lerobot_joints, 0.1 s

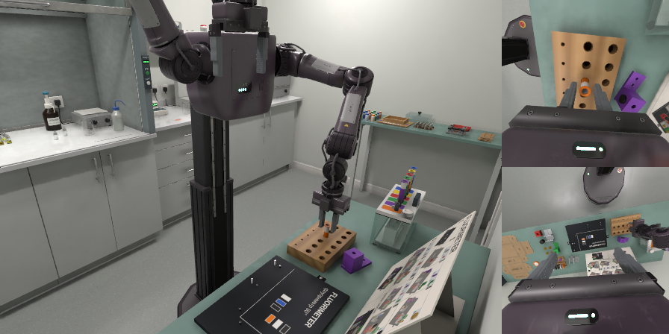R joints -4 147 32 108 -84 60 132, 392 -268 586, 0 0 -100, 0 100 0, 110. L joints 80 16 -119 83 -57 -6 73, 449 67 76, 0 0 -100, 100 9 0, 33. Torso joints 926. Base. Camera 904 -712 639, -68 63 -38, 68 74 2
{"right_j1.pos": -4.4, "right_j2.pos": 146.9, "right_j3.pos": 32.0, "right_j4.pos": 108.3, "right_j5.pos": -83.9, "right_j6.pos": 59.6, "right_j7.pos": 131.6, "right_grip.pos": 100, "left_j1.pos": 79.8, "left_j2.pos": 16.3, "left_j3.pos": -118.8, "left_j4.pos": 82.9, "left_j5.pos": -57.3, "left_j6.pos": -6.1, "left_j7.pos": 72.7, "left_grip.pos": 30, "t1.pos": 926.2, "forward.pos": 0.0, "left.pos": 0.0, "turn_left.pos": 0.0}

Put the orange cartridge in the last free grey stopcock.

{"right_j1.pos": -4.4, "right_j2.pos": 146.8, "right_j3.pos": 32.0, "right_j4.pos": 108.3, "right_j5.pos": -83.9, "right_j6.pos": 59.6, "right_j7.pos": 131.7, "right_grip.pos": 100, "left_j1.pos": 79.6, "left_j2.pos": 16.0, "left_j3.pos": -118.9, "left_j4.pos": 82.5, "left_j5.pos": -57.2, "left_j6.pos": -6.1, "left_j7.pos": 72.5, "left_grip.pos": 10, "t1.pos": 926.2, "forward.pos": 0.1, "left.pos": 0.0, "turn_left.pos": 0.0}
